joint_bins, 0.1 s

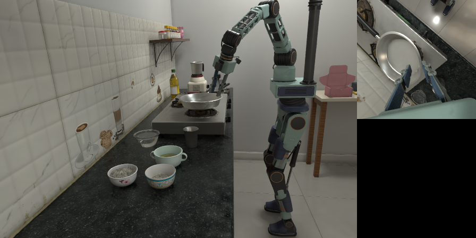R joints -56 37 -1 81 -25 67 13, 433 395 246, 30 -27 -91, -75 53 -40, 35. Torso joints 444. Base. Camera 330 1712 501, 22 -93 -29, -97 -22 -6

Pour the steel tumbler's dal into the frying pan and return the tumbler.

123 135 128 116 118 138 115 139 128 128 128 128
